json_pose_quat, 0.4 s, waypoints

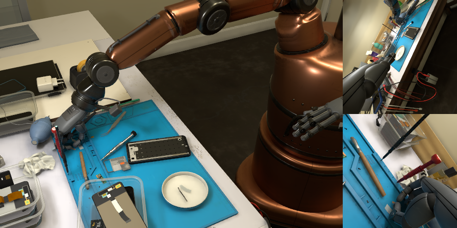R 591 -627 753, 4 0 -100, 79 -61 3, 0, tips 15 31 90, 16 48 91, 5 37 62, -9 34 56. L 486 -43 868, 15 -3 -99, -47 88 -10, 24, tips 46 -87 62, 22 -120 81, 4 -128 85, -15 -121 82. Camera 1158 -187 1399, -75 -24 -62, -31 95 0
{"right": {"position": [0.591, -0.627, 0.753], "rotation": [0.009, 0.898, 0.439, 0.016], "gripper": 0.000, "thumb": [0.015, 0.031, 0.090], "index": [0.016, 0.048, 0.091], "middle": [0.005, 0.037, 0.062], "ring": [-0.009, 0.034, 0.056]}, "left": {"position": [0.486, -0.043, 0.868], "rotation": [0.070, -0.247, 0.966, -0.035], "gripper": 0.024, "thumb": [0.046, -0.087, 0.062], "index": [0.022, -0.120, 0.081], "middle": [0.004, -0.128, 0.085], "ring": [-0.015, -0.121, 0.082]}}

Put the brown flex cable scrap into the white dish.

{"right": {"position": [0.591, -0.626, 0.749], "rotation": [0.015, 0.906, 0.422, 0.008], "index": [0.015, 0.048, 0.091], "ring": [-0.009, 0.033, 0.056]}, "left": {"thumb": [0.047, -0.087, 0.062], "ring": [-0.015, -0.122, 0.082]}}
